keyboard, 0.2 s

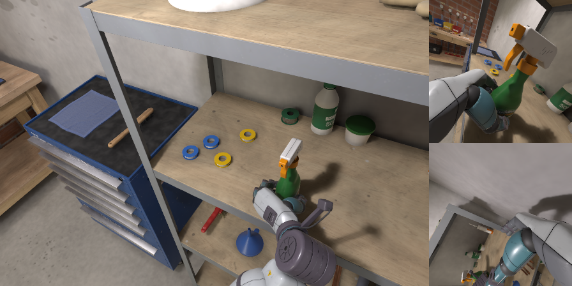R 245 422 -100, -22 13 97, 93 33 16, 119, tips 21 -14 152, 30 130 154, 6 130 155. L 122 673 460, 45 59 67, 83 -2 -55, 50, tips 21 -22 153, 31 -92 155, 6 -93 155. Camera 717, -7 71 70, 100 10 0

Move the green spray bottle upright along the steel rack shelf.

L> z9 thumb 0 7 0 index -1 -7 0 middle 0 -6 0
